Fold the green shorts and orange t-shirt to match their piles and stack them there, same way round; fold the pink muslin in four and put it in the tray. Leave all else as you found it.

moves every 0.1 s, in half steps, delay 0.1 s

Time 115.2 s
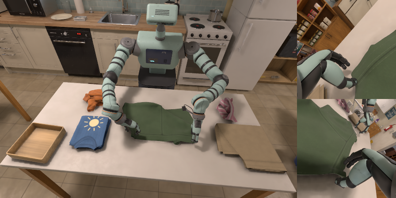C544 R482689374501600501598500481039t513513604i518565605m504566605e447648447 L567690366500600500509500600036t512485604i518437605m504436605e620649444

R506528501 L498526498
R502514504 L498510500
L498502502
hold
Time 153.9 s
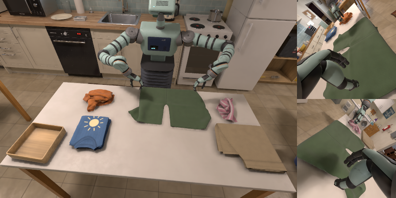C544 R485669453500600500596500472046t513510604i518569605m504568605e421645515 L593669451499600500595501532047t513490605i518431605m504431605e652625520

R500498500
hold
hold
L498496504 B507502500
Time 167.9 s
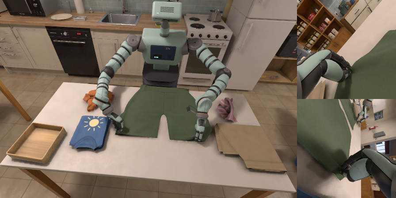C544 R460692381496591459595491469007t514532603i518551604m504553604e434656476 L575692368497598480516521597006t512466602i518449604m503446604e628643456

Rt499486501i500510500m500507500 Lt500515502i500490501m500492501
Rt500495500i500502500 Lt500505500i500497500m500497500
Li500501500
Lt500499500
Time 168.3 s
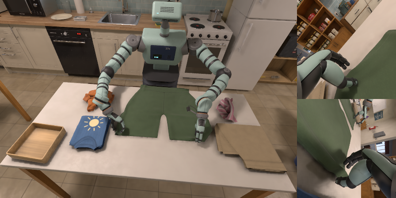C544 R460692381496591459595491469036t513514604i518564605m504564605e434656476 L575692368497598480516521597037t513486604i518436606m503436605e628643456

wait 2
R500494504 L500496502
hold
R498496502 L500494502
R498496502
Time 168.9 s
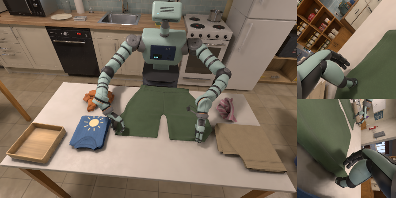C544 R460692381496591459595491469036t513515604i518563605m504564605e434656476 L575692368497598480516521597036t513485605i517436606m503436605e628643456

hold
L500496502
L500494500
hold
R498494502
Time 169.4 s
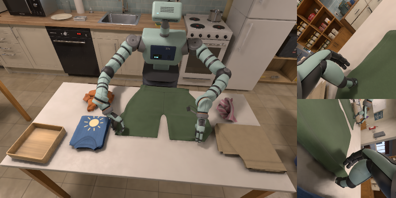C544 R460692381496591459595491469036t513515604i518563605m504564605e434656476 L575692368497598480516521597036t513485605i517436606m503436605e628643456

L500496502
L500494502
R500496504
hold
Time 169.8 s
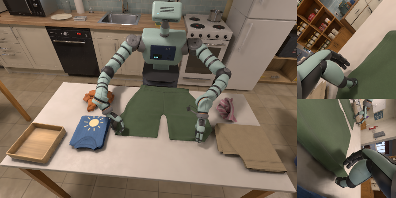C544 R459692381496591459595490469036t513515604i518563605m504564605e434656476 L575692368497598480516521597036t513485605i517436606m503436605e628643456

hold
R501484506 L500486504
R499472508 L500472504
R499460512 L501458508
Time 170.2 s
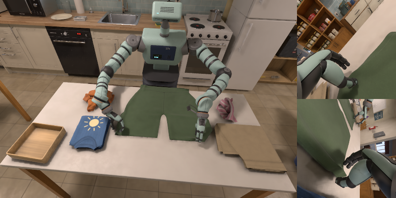C544 R459689381496591459595491469036t513515604i518563605m504564605e432655477 L575689368497598480516521597036t513485605i517436606m503436605e629642456

R501452514 L501450512
R502454516502500498500 L502454516502508500500
R504462520504500498500 L502462518504516498500
R508466521506500499500 L504468524506522497500e517470504
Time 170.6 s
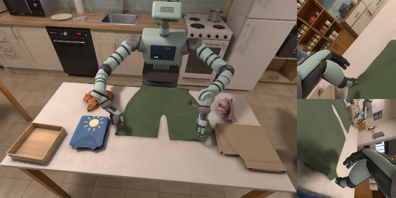C544 R459680385497592460595490469036t513515604i518563605m504564605e429652478 L575680371497598481521519596036t513485605i517436606m503436605e632636457

R512470521506500499500 L509470529508526497500
R518472522506500499500 L514472535508528495500
R522472524506498499500 L516472541508528495500
R527474525506500499500 L521476548508528497500
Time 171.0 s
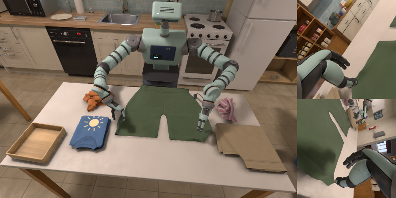C544 R463675389497594465595492469036t513515604i518563605m504564605e426650479 L577674378497599487541514590036t513485605i517436606m503436605e638630460

R531478527506500499500 L523478554508528497500
R537480528506500499500 L526482560508528495500
R541482528506500497500 L526484564510528495500
R545486530506500497500 L529484569510528495500
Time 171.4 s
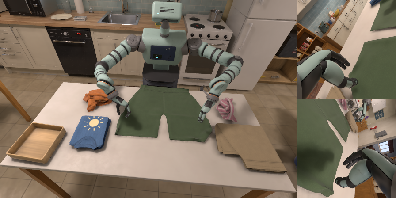C544 R471671395497595469594493468036t513515604i518563605m504564605e425648480 L583671391497600492559508580036t513485605i517436606m503436605e647626468

R547488531506498499500 L533488573510528497500
R545490532506498499500 L533490571508526497500
R543492528506500499500 L531494567508524497500
R536494523 L524496556506518497500
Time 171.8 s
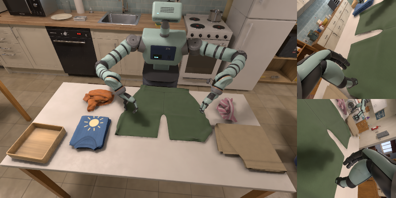C544 R481669401497596473595494468036t513515604i518563605m504564605e425647479 L590669406499600498574502567036t513485605i517436606m503436605e655622478

R526496516502500498500 L518498540506512497500
R513496509502500498500 L508498523504508498500
hold
hold
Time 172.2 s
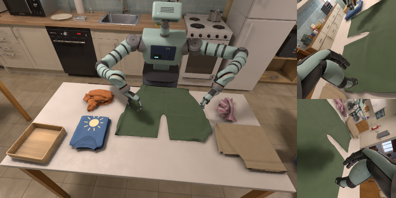C544 R485669403498597474594494468036t513515604i518563605m504564605e425647479 L592669411500600500578500563036t513485605i517436606m503436605e657620482

hold
B500500501
B500501507
B499504519
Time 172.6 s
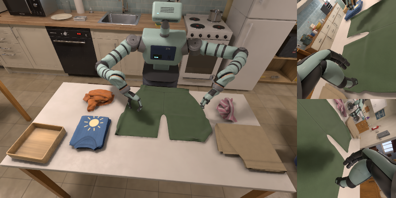C544 R486669403498597474595493469036t513515604i518563605m504564605e426647478 L593669412500600500577500563036t513485605i517436606m503436605e658620483

B498506533
B497508546
B496511557
B496512565
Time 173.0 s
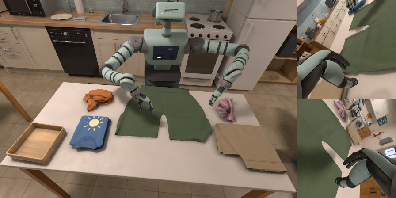C544 R509669398502597474598493481036t513515604i518563605m504564605e440647465 L614669421501600500568500573036t513485605i517436606m503436605e669620500

B496513570
B495514573
B495513573
B495512570
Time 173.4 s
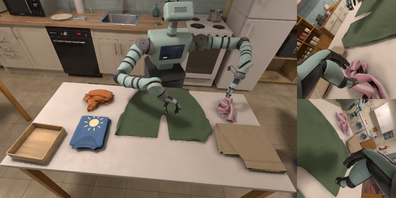C544 R549669398507597475600494503036t513515604i518563605m504564605e466647448 L647669443500600500551500586036t513485605i517436606m503436605e682620532

B496512564
B497511555
B497508544
B498506532
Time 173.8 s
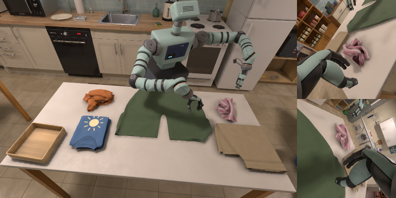C544 R579669404511597477598494520036t513515604i518563605m504564605e489647439 L668669465500600500535500594036t513485605i517436606m503436605e687620559

B499503518
hold
hold
L497496501
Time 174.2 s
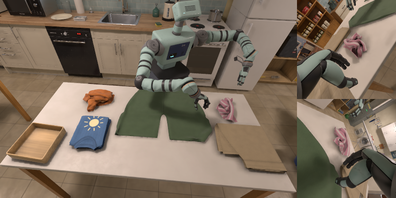C544 R584669405512597477597494523036t513515604i518563605m504564605e493647438 L671669469500600500532500595036t513485605i517436606m503436605e688620564

hold
hold
hold
hold
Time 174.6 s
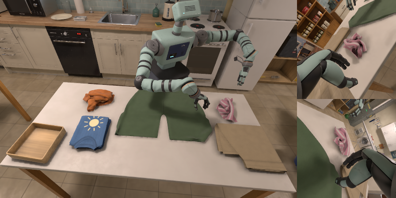C544 R584669405512597477597494523036t513515604i518563605m504564605e493647438 L671669470500600500532500595036t513485605i517436606m503436605e688620564

hold
E493501
E471503
E443505
E423507
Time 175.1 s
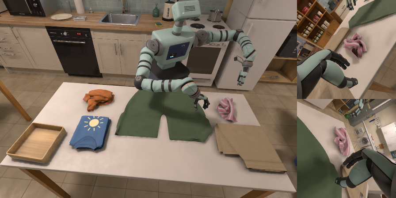C544 R584669405512597477597494523036t513515604i518563605m504564605e493647438 L671669469500600500532500595036t513485605i517436606m503436605e688620564

E423507
E445505
hold
hold
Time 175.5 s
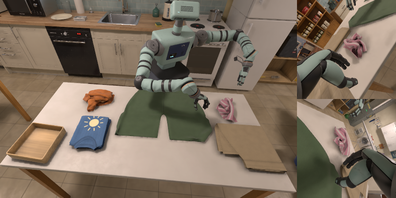C544 R584669405512597477597494523036t513515604i518563605m504564605e493647438 L671669469500600500532500595036t513485605i517436606m503436605e688620564

hold
hold
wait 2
R500500498500504500500t500501500i500499500m500499500 L484500501500504500500t500498500i500502500m500501500
R503502492502510498500t500503500i500498500 L468502499500510500500t500496499i500503499
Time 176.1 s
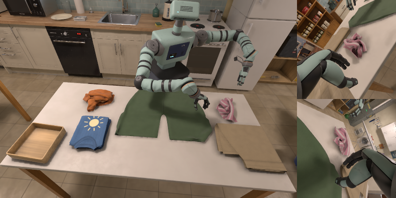C544 R584669405512597477597494523036t513515604i518563605m504564605e493647438 L670669469500600500533500594036t513485605i517436606m503436605e688621563

R503504486502516498500t501514497i500491498m500496499 L450504500500514500500t501486497i500509498m500504499
R505508482502520498500t500502500i500499500m500499500 L436508499500518500500t500498500i500502500m500501500
R508510479502524498500t501513497i500492498m500495499 L426510498500522500500t500490498i500506499m500504499
R508510477504526498500t499495502i500503501m500500501 L420510498500526500500t499505501i500497501m500501501
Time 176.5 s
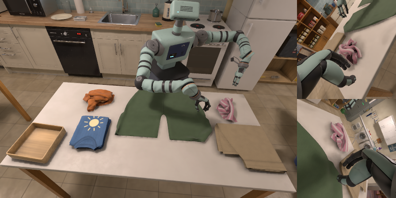C544 R586671402510597478599492510025t513522603i518559605m504561605e495648437 L659671469501600500544500590025t513478604i517442605m503439605e688623559

R508510475504526498500 L418510497500526500500
R508512475502526498500 L416512497500524502500
R508512477502528498500t500497500 L416512497500524502500
R508510477502528498500 L416512497500526500500
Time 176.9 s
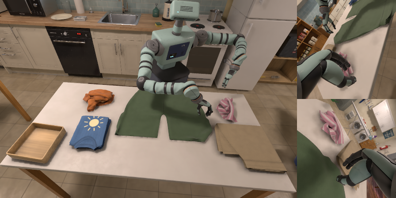C544 R588675396506598479599491490029t512519605i518560605m504561605e498649437 L641674468500600500560500580028t512481604i517440605m503440606e687628550

R508510475502526496500 L416512497500526500500
R508510477502526496500 L418510497500526502500
R508510477502526498500 L418510497500526502500
R508510477502526498500 L416512497498524500500
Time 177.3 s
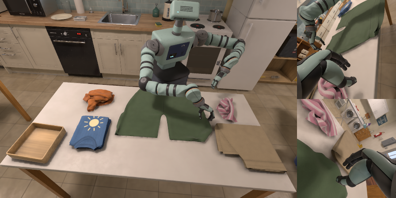C544 R590678390504598481595490469030t513518604i518561605m504561605e502650437 L623677466500600500575500566029t512481604i517440605m503440606e684633538

R508512475504528498500 L416512497498524500500
R508512475504528498500 L418512497500526502500
R508510477502526498500 L418512497500526502500
R508510477502526498500 L418510497500524500500
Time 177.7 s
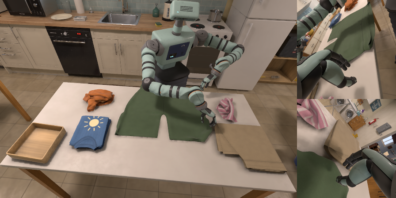C544 R592681384502599484586490450030t513518604i518561605m504561605e507650437 L605681465500600500586500551029t512481604i517440605m503440606e677638524

R508510479502526498500 L424508498500522500500
R507508483502522498500 L434510499500520500500
R505504486500516498500 L448506502498516502500
R505502492500512500500 L464502501498512502500
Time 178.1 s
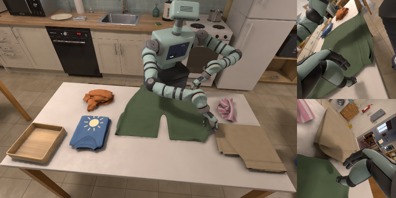C544 R594684379500599486576491435030t513518604i518561605m504561605e513650437 L589684464501600501593499536029t512481604i517440605m503440606e669641514

R502498496 L480500502
hold
hold
hold
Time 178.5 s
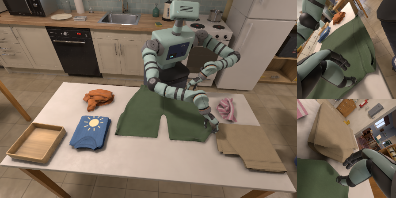C544 R594684378499599486573491433030t513518604i518561605m504561605e514650437 L585684464500600500595500532029t512481604i517440605m503440606e667642512

hold
hold
L502498502
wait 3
R500500502 L498502502
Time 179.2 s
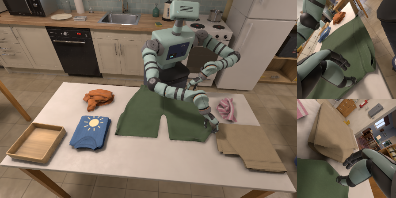C544 R594684378499599486573491433030t513518604i518561605m504561605e514650437 L586684464500600500595500532029t512481604i517440605m503440606e667642512

R500506502502500498500 L498506502
R498510500506500498500 L500510502
R498512498506500500500 L500514502
R498516498506500500500 L500518502
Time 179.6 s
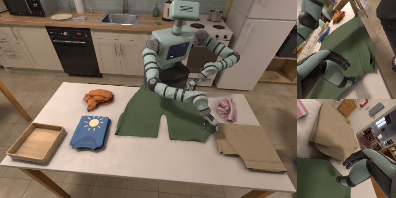C544 R594687377500599490573493432030t513518604i518561605m504561605e515651438 L585687464500600500595500532029t512481604i517440605m503440606e667644512

R500518498508500499500 L500520502
R500518498508500499500 L500520502
R498516498508502501500 L498518502
R498516498508502501500 L498516502
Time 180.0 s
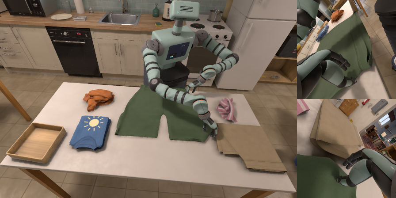C544 R594692376500600496573497432030t513518604i518561605m504561605e518651438 L585692464500600500595500532029t512481604i517440605m503440606e666647513

R498514498506500500500 L500516502
R500510500504500500500 L500512502
R500504500502500500500 L500508502
R498500502
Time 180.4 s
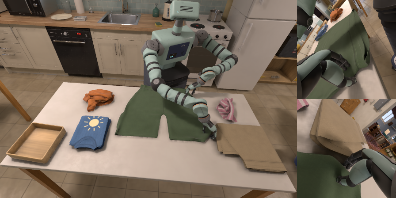C544 R594695375500600500573500432030t513518604i518561605m504561605e520651439 L585695464500600500595500532029t512481604i517440605m503440605e666649513

Lm500499500
R500500502
R500500502
Rt500503500i500498500m500497500 Lt500498500i500502500m500502500
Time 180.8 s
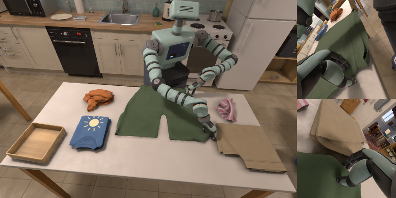C544 R594695375500600500573500432030t513518604i518561605m504561605e521651439 L585695464500600500595501532029t512482604i517440605m503440605e666649514

R498500504t500507499i500495499m500497499 L498500502t501493499i500504499
Rt500502500i500498500m500498500 L496500502t500498500i500502500
R496500504t500501500 Lt500497500i500502500
R496500506t501512498i500493499m500496499 L498500500t501486496i500510498m500505499
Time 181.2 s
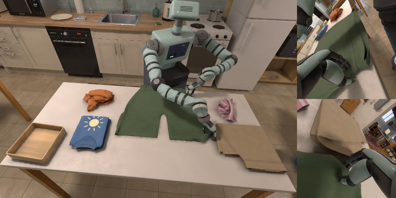C544 R594695376500600500573500432025t513521604i518558605m504559605e520651439 L585695464500600500595501532023t513478604i517442605m503442605e666649513

Rt502524492i499484495m500491497 L496500500t503473490i500518494m500509497
R496500504t504532486i499479492m500488495 Lt504470486i499521492m501511496
R496500504i499483493m500489496 L498498502i499516494m501509497
R498498506t503520490m500493498 L496498502t503483491m500507498
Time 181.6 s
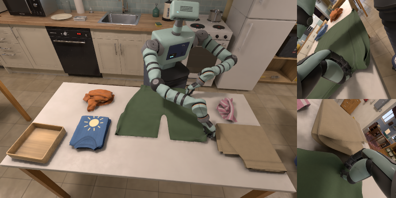C544 R593695376500600500573500432001t514535600i516548603m503549602e519652439 L584695464500600500595500532000t513462599i516452603m504450603e665650513

R498496506t503520490i501485494m500494499 Lt503483491i501515493m500507498
R496498504t503521490 L496498500t503482491i501516493m500507498
R496498504t503522489i501483493m501493498 Lt504481490i501517492m500508497
R498498506i497482492m501491497 L496498502i500518492m500509497
